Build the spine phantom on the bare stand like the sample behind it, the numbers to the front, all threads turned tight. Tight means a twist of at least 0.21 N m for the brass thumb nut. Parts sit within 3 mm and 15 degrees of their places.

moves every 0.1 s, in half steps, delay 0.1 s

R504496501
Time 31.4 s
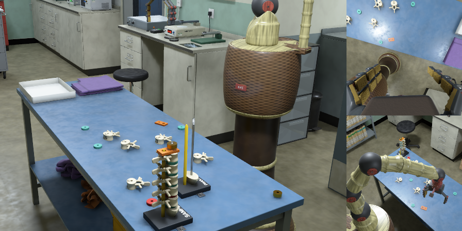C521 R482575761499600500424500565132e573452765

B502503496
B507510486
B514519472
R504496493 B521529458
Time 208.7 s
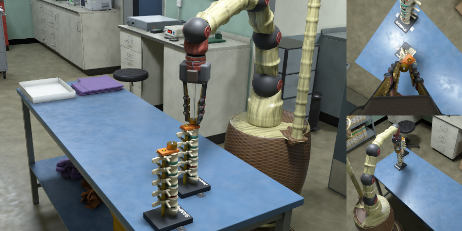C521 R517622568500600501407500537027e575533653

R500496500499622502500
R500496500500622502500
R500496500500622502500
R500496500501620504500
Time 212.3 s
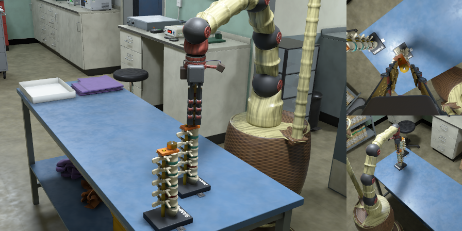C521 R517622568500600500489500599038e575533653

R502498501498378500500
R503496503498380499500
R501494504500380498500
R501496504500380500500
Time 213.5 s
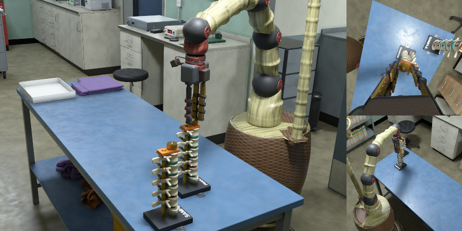C521 R517622568500600500449500414038e575533654

R503496503498380500500
R503494503500380500500
R501496504500380498500
R500496502500386498500
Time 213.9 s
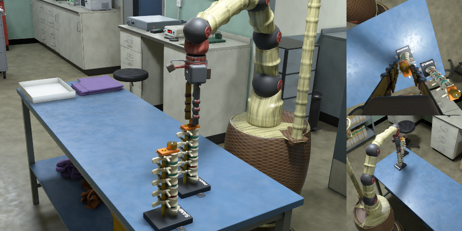C521 R517622568500600500530500405038e576533654

R501498504500426500500
R503496503500468500500
hold
hold
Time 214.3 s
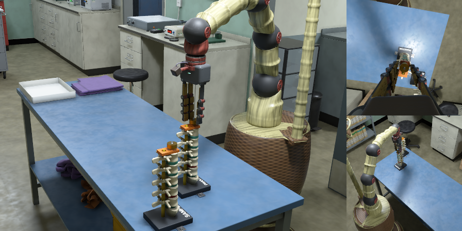C521 R517622568500600500568500426038e576533654

hold
R500496502500500500478
hold
hold
hold
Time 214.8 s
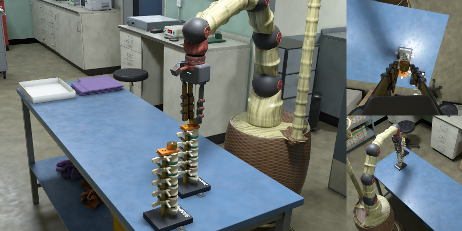C521 R517622568500600500568500426035e575533653

hold
hold
hold
hold
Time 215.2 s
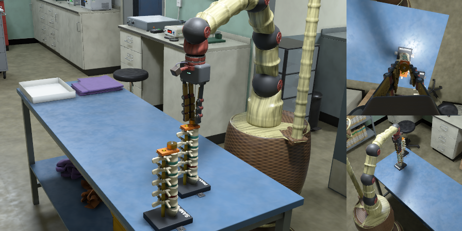C521 R517622568500600500568500426028e575533653

R503496503498526500500
R503496503499570502500
R503496503500606502500
R503498503500618500500
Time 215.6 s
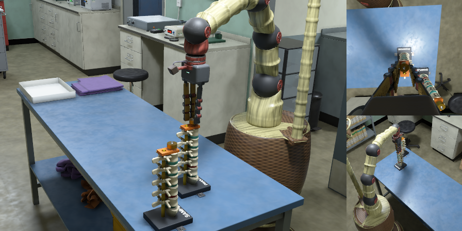C521 R517622568500600500543500410027e576533654

R503498503500620500500
R502498501500620500500
R502498501500622500500
R502496501500622500500
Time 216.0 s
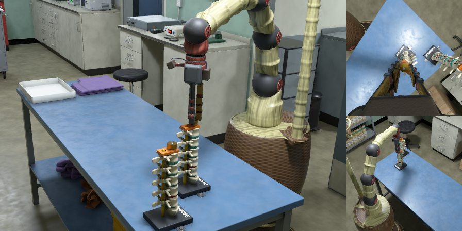C521 R517622568500600500462500407027e576533654

R502496501500620502500
R502496500500620502500
R500496500500620502500
R500496502498622500500
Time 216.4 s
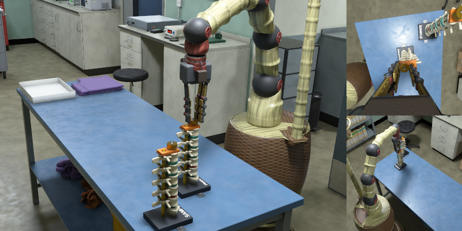C521 R517622568500600501406500466027e576533654

R500496502499622502500
R500496502499622502500
R500498502500620502500
R500498502500620502500
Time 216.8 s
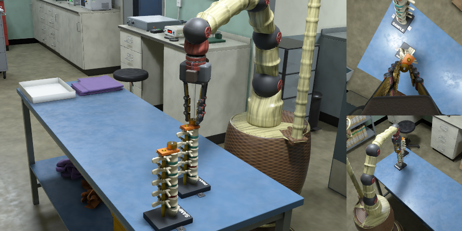C521 R517622568500600500412500547027e575533654

R500498502500620502500
R500498502500622502500
R500498502500622502500
R500496502500620502500
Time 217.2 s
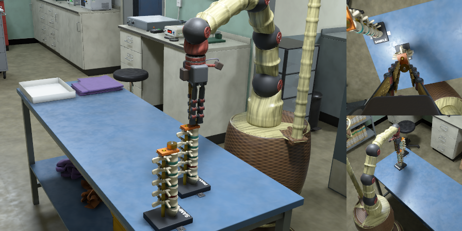C521 R517622568501600500475500597027e575533653

R500496502500620502500
R500496502500620502500
R500496502500622502500
R500496502500620502500
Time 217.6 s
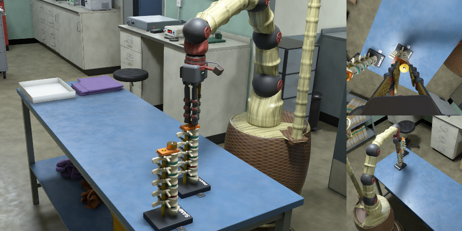C521 R517622568501600500555500584027e575533654

R500496502500620502500
R500498502500620502500
R500498502500622502500
R500498502500622502500
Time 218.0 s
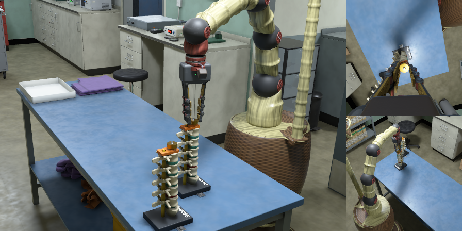C521 R517622568501600500599499516027e575533654

R500498502500596502500
R500496502500552502500
hold
hold
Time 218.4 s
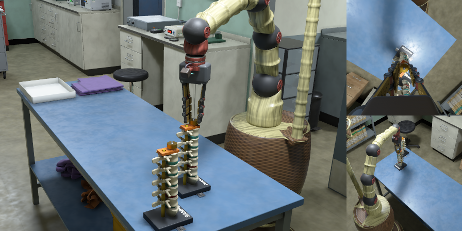C521 R517622568501600500593499462027e575533654

hold
R500496502500498502511
hold
hold
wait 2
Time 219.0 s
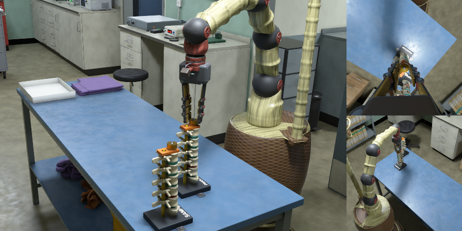C521 R517622568500600500593500463031e575533654

R503496503500500500500
R503496503500476500500
R501496504500434500500
R501496504500400500500
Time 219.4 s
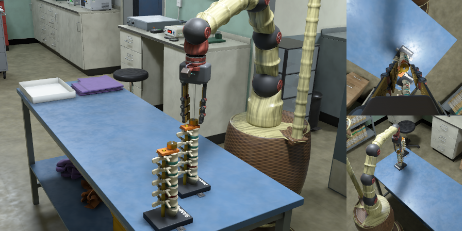C521 R517622568500600500594500467038e575533654

R501496504500388498500
R502498501500386498500
R500498502500386498500
R500496502500386500500
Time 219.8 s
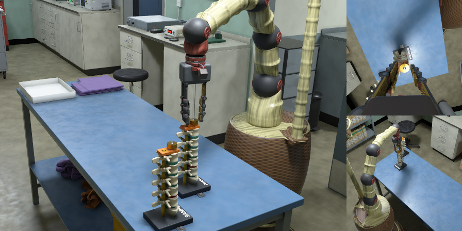C521 R517622568500600500592500538038e575533653

R501496504500386500500
R503496503500386498500
R503496503500386498500
R500496502500386498500
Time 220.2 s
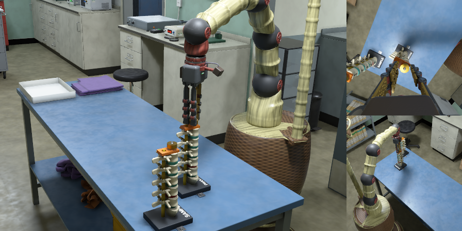C521 R517622568500600501538499592038e575533653

R501496504498386500500
R501496504500386500500
R503496503500386500500
R502496501500386498500
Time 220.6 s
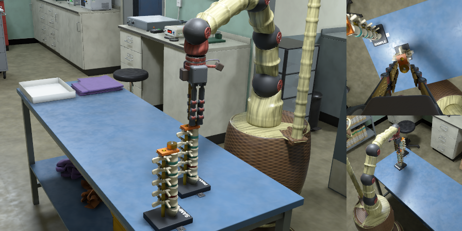C521 R517622568500600500461500592038e576533654

R500498502500386498500
R501496504500386498500
R503496503500386500500
R503496503500386500500
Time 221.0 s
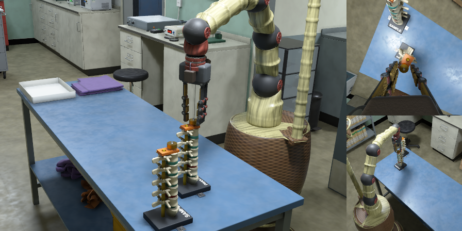C521 R517622568500600500407500538038e575533653

R502496501500386500500
R500496502500386498500
R500496502500386498500
R501496504498386499500
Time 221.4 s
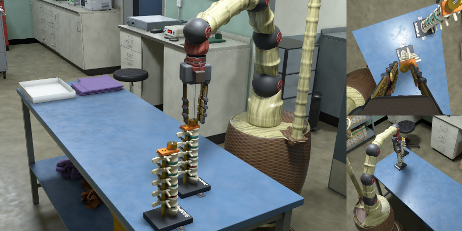C521 R517622568500600500408500461038e575533653

R503496503498386500500
R503496503498386500500
R503496503500386500500
R500498502500386500500
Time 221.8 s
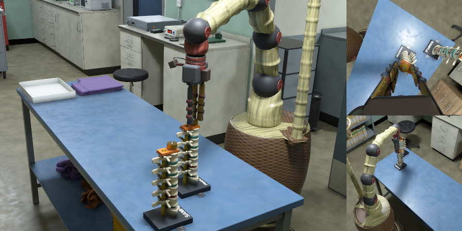C521 R517622568500600500463500407038e576533654

R500496502500386500500
R501496504500410498500
R503496503500450500500
hold
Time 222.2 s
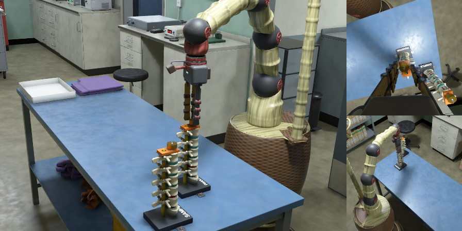C521 R517622568500600500536500407038e575533654

R502496501
hold
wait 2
R501496504500500500478
hold
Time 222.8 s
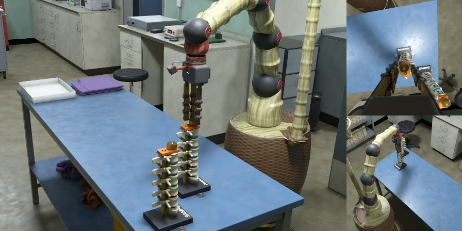C521 R517622568500600500542500409038e576533654

hold
hold
hold
hold
hold
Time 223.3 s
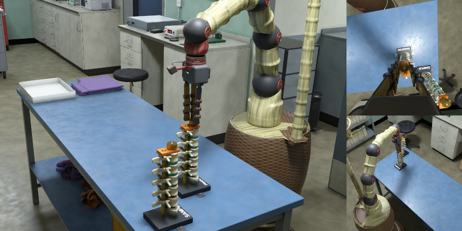C521 R517622568500600500542500409027e576533654

hold
hold
hold
R503496503500524500500
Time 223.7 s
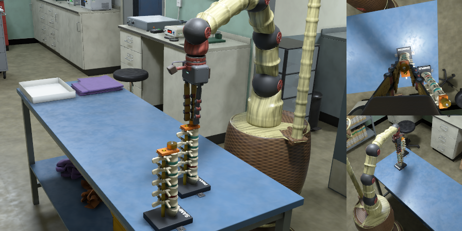C521 R517622568500600500542500409027e576533654

R503496503500566500500
R503496503500600500500
R502496501500612500500
R502496501500612502500
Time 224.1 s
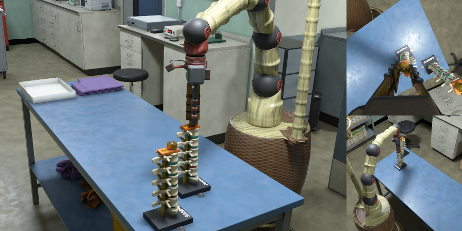C521 R517622568500600500495500400027e576533654

R502496501500612502500
R502496501500614502500
R502496501500614500500
R502496500500614500500
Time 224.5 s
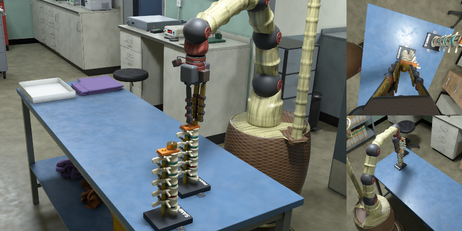C521 R517622568500600500426500432027e576533654

R502496500500614502500
R500496500500614502500
R500496500499614502500
R500496500499614502500
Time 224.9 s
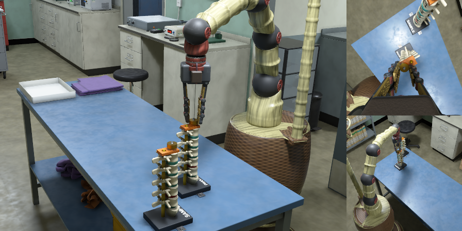C521 R517622568500600501400500504027e575533653

R500496500499614502500
R500496500499612502500
R498496500499612504500
R498496500501614504500
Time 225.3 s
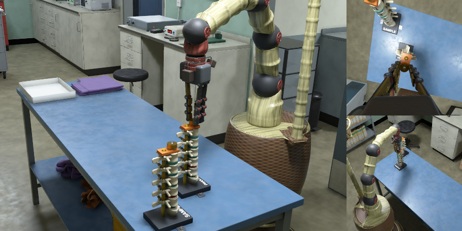C521 R517622568501600500432501573027e575533653

R498496500501614504500
R498496500500614502500
R498496500501614504500
R498496500501614504500
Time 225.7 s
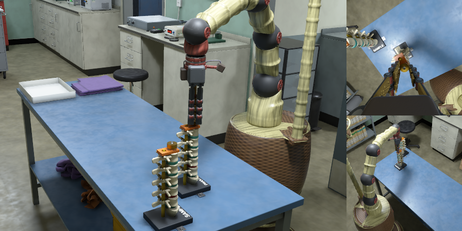C521 R517622568501600500504500600027e575533653

R499496502501614504500
R497496503500614502500
R495496503500616502500
R494496508500606502500
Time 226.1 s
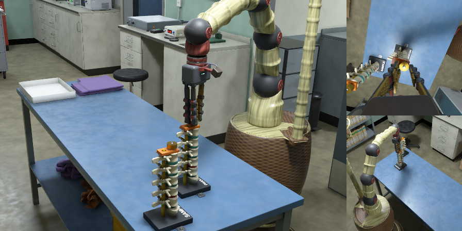C521 R518622567501600500572499569029e575533653

R495496505500586502500
R499496502500562502500
R499496504500544502500
R499496504500528502500
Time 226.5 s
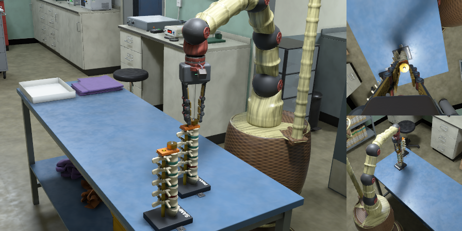C521 R517622568501600500597499523028e575533653

hold
hold
hold
R498496500499514502500
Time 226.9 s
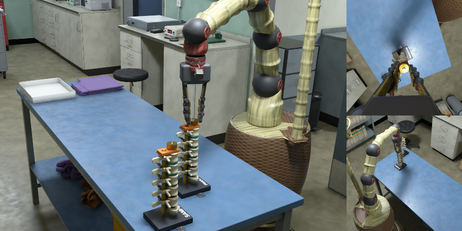C521 R517622568501600500599499514027e575533653

R498496500499526502500
R498496500499522502500
hold
hold
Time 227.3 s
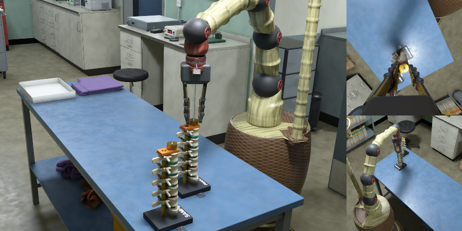C521 R517622568501600500600499503027e575533654

R498496500500516502500
R498496500500526502500
R499496502500522500500
R499496502498510500500
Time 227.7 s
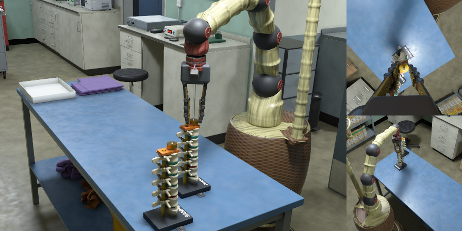C521 R517622568500600501600500492027e575534653

hold
hold
R499496502500514502500
R499496502500526502500
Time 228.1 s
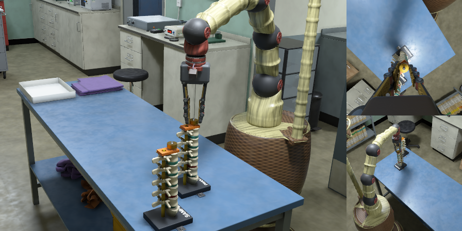C521 R517622568501600500599499490027e575533653

R499496502500522502500
hold
hold
R499496504498514500500
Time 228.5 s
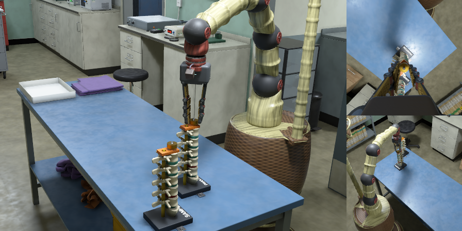C521 R517622567500600500598500478027e575533653

R499496504498528500500
R499496504500532502500
R499496504502526501500
R501496506502516500500
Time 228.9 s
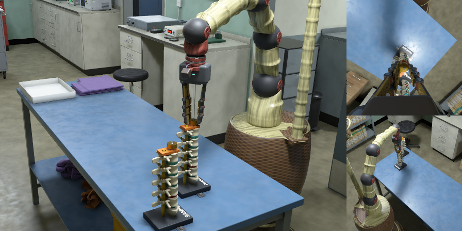C521 R517622567500600500593500463027e575533654

R501496506500508500500
hold
hold
R501496506500502500527
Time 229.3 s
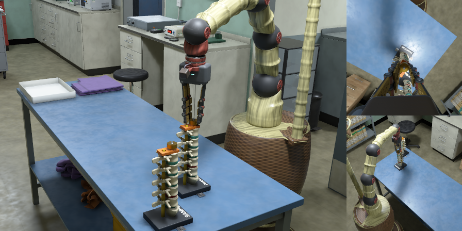C521 R517622567500600500591500459027e575533654

hold
hold
hold
hold
hold
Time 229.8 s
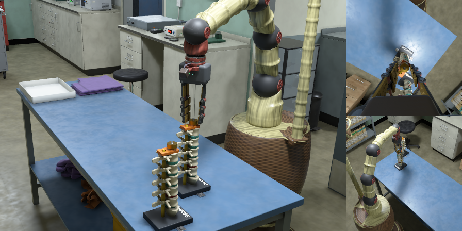C521 R517622568500600500591500458040e576533654

hold
hold
R502492501
R503472503
